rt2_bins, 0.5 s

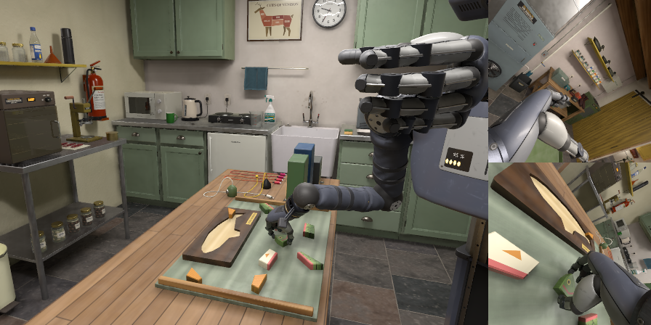R 210 -467 850, -32 -13 -94, 33 -94 2, 29, tips 15 16 124, 15 76 125, 6 44 72, -10 40 64, -21 39 58. L 572 78 1370, 77 -63 -1, -63 -77 12, 96, tips 15 12 123, 21 -106 124, 4 -106 125, -13 -107 122, -28 -104 102. Base. Camera 826 288 1358, -51 -82 -26, -85 53 1

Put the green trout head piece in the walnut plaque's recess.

0 129 128 142 128 128 128 221 127 130 127 128 125 127 128 128 124 128 128 125 128 128 126 128 128 128 128 128 128 0 128 128 128 128 128 128 128 128 128 128 128 128 128 128 128 128 128 128
